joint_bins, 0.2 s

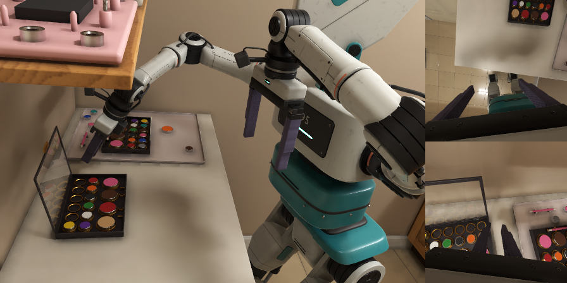R joints 105 45 -112 89 -106 72 79, 614 -329 79, 39 -24 -89, -53 -85 0, 30. L joints 126 25 -79 109 -50 101 -89, 291 64 293, 0 0 -100, 0 -100 0, 128. Torso joints 302. Base. Camera 713 643 683, -40 -78 -49, -91 40 11

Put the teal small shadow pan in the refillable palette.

133 148 123 134 123 127 127 59 128 128 128 129 128 128 128 255 129 128 128 128
